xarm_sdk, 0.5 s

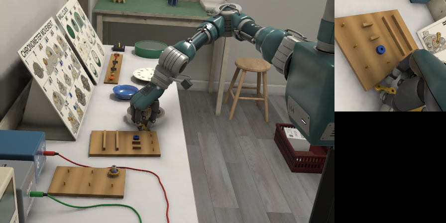R 471 -236 20, -5 -12 -99, 90 43 -9, 6, tips 15 32 124, 16 62 126, 6 43 74, -10 40 66, -22 39 60. Camera 600 920 623, -15 -89 -43, -99 13 8
arm.set_servo_cartesian([471.2, -235.8, 20.1, -174.7, 5.1, 115.9])
arm.set_gripper_position(55)
arm.move_thumb(14.8, 31.6, 124.2)
arm.move_index(15.7, 62.4, 125.9)
arm.move_middle(5.8, 43.3, 74.2)
arm.move_ring(-10.1, 40.2, 66.3)
arm.move_little(-21.7, 39.1, 60.0)

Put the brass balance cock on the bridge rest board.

arm.set_servo_cartesian([470.5, -235.7, 13.6, -174.7, 5.1, 115.9])
arm.move_thumb(15.0, 31.2, 124.7)
arm.move_index(15.6, 62.2, 125.9)
arm.move_middle(5.7, 43.3, 73.6)
arm.move_little(-21.1, 39.8, 59.4)
